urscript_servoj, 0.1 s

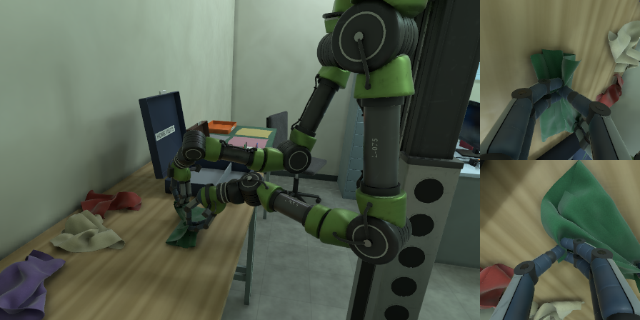R joints -24 14 90 -34 -79 -123, 582 -66 877, 5 1 -100, -83 56 -3, 0, tips 0 -1 145, 12 9 146, -12 9 146. L joints -34 -17 111 -60 -37 -115, 490 64 874, 57 -4 -82, 82 1 57, 0, tips 0 6 145, 12 -5 146, -12 -3 147. Torso joints 663. Base. Camera 219 847 1356, 15 -94 -31, -98 -18 5
servoj([-0.4170, 0.2514, 1.5684, -0.5924, -1.3836, -2.1400]) # right
rq_move(255) # right
set_thumb([0.000, -0.001, 0.145]) # right
set_index([0.012, 0.009, 0.146]) # right
set_middle([-0.012, 0.009, 0.146]) # right
servoj([-0.5932, -0.3026, 1.9288, -1.0445, -0.6478, -2.0000]) # left
rq_move(255) # left
set_thumb([0.000, 0.006, 0.145]) # left
set_index([0.012, -0.005, 0.146]) # left
set_middle([-0.012, -0.003, 0.147]) # left
set_torso([0.663])
set_base([0.000, 0.000, 0.0000])

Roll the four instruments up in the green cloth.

servoj([-0.4126, 0.1815, 1.6952, -0.5981, -1.3707, -2.1444]) # right
set_thumb([0.000, 0.027, 0.125]) # right
set_index([0.012, -0.014, 0.134]) # right
set_middle([-0.012, -0.015, 0.134]) # right
servoj([-0.5945, -0.3023, 1.9318, -1.0421, -0.6503, -2.0034]) # left
set_thumb([0.000, -0.015, 0.133]) # left
set_index([0.012, 0.011, 0.138]) # left
set_middle([-0.012, 0.015, 0.138]) # left
set_base([0.000, 0.000, -0.0001])
